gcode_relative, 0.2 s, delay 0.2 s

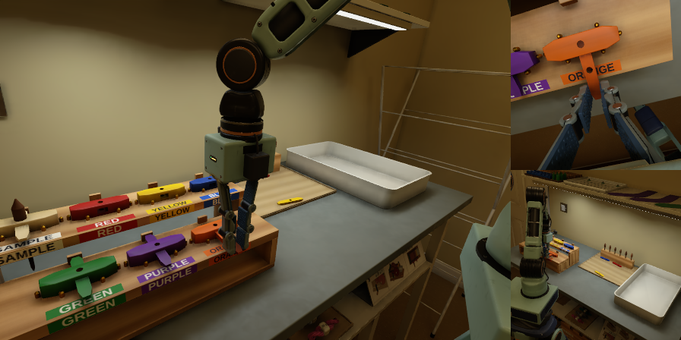R 449 154 123, -1 1 -100, -35 -94 0, 15. Base. Camera 224 499 409, 46 -81 -36, -85 -52 7

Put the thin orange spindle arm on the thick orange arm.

G91 G1 X15.5 Y-5.9 Z0.3 A0.0 B0.0 C0.0 S0.0
